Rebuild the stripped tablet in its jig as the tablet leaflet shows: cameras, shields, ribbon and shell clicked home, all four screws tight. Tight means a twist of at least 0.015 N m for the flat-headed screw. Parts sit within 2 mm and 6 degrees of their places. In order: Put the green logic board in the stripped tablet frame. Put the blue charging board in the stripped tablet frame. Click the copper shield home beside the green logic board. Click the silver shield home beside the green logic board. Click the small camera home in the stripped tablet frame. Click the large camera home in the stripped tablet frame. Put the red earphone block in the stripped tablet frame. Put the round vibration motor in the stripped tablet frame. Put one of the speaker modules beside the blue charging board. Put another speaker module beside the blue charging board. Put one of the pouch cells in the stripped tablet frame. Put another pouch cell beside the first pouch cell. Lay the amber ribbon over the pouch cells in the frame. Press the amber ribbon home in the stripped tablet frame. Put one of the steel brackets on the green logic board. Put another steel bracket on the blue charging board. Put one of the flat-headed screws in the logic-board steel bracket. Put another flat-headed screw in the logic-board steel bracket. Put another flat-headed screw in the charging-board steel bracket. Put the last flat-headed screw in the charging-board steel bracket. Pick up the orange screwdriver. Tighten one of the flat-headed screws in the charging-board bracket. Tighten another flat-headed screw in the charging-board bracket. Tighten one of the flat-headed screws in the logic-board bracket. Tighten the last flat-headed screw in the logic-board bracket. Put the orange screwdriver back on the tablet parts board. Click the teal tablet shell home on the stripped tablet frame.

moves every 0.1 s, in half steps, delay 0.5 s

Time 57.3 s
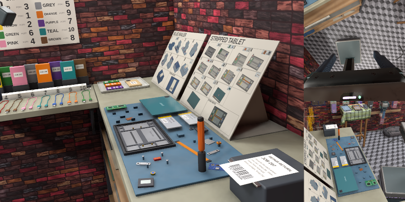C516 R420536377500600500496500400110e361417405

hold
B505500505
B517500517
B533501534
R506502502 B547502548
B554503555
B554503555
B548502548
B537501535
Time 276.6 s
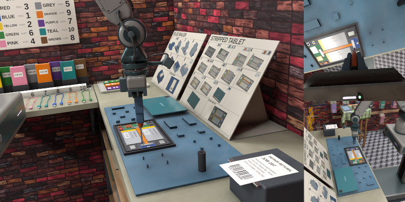C516 R487571443500600500528500404015e438438437

R500500500502380500500
R500500500502380500500
R500500500500380500500
R498498500500380498500
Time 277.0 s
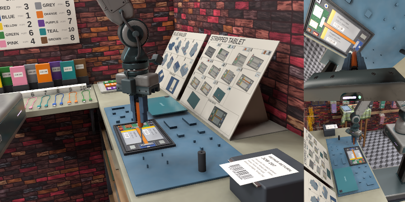C516 R487571443499600500587501451015e439438432

R500498500500380498500e507506463
R500500498500380500500
R500500500500380500500
R502500500502388500500
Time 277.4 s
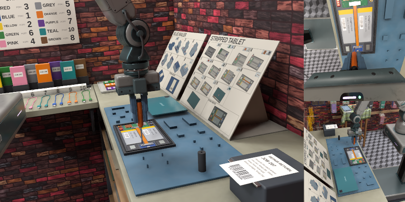C516 R487571443499600500589501546015e442439420

R500498500502430500500
R500500500500474500500
R500500502
hold
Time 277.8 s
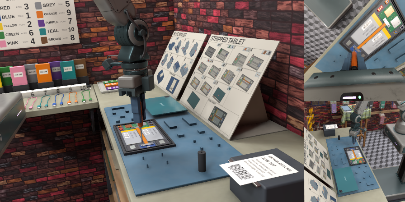C516 R487571443500600500521500598015e443441411

hold
R498504498
R498508500500508500500
R500508500500548500500
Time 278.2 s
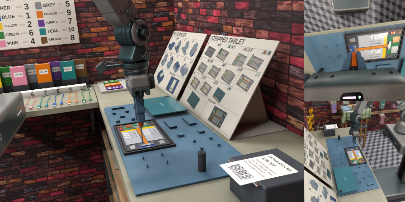C516 R487571443500600500478500598015e444443407

R500504500500592500500
R500504500500616500500
R500504500500622500500
R500504500500624500500
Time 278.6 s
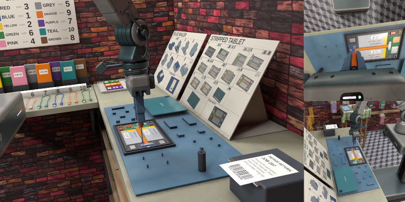C516 R487571443500600500479500598015e445443408

R500504500498622502500
R500504500498622502500e491494555
R500504500500622502500
R498504500500622500500
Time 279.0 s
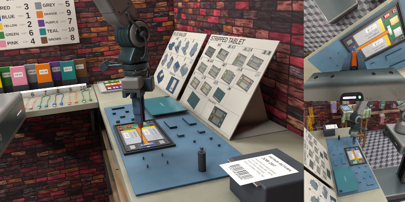C516 R487571443500600501543500590015e443441415

R498504500498622500500
R498504500498622502500
R498504498500622502500
R498504498500624502500
